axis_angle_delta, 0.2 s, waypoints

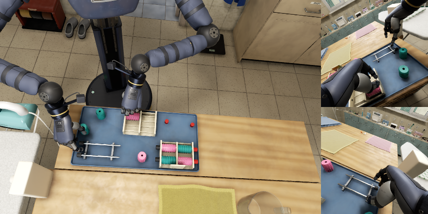R 553 -221 111, 12 33 -94, 94 -34 0, 32, tips 15 14 124, 15 79 125, 6 44 74, -10 40 66, -21 39 60. L 460 -36 103, -10 -21 -97, -93 36 2, 0, tips 15 -36 124, 16 -57 126, 7 -43 74, -10 -41 66, -21 -39 60. Camera 856 -84 937, -39 22 -89, 31 95 10

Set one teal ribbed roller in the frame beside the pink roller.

right position: 0.0 0.0 0.0; gripper: 3.2; thumb: 0.0 0.0 0.0; index: 0.0 0.0 0.0; middle: 0.0 0.0 0.0; little: 0.1 0.0 0.0
left position: 0.0 0.0 0.0; rotation: -0.88 0.35 -0.32 0.1; thumb: 0.0 -0.1 0.0; index: 0.0 0.2 0.0; middle: 0.0 0.0 0.0; ring: 0.0 0.0 0.0; little: 0.0 0.0 0.0
